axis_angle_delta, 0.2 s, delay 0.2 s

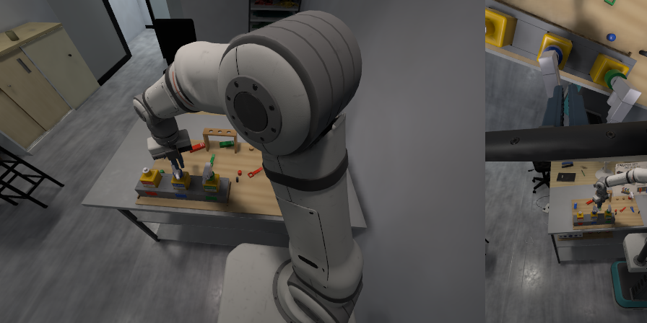R 352 403 1002, 0 1 -100, 46 -89 0, 6. Base. Camera -2 156 1489, 62 7 -78, 11 -99 0

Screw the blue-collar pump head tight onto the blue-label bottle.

position: 2.0 3.2 0.4; rotation: -0.03 0.01 1.00 4.6; gripper: 3.3
base: 0.0 0.0 0.0
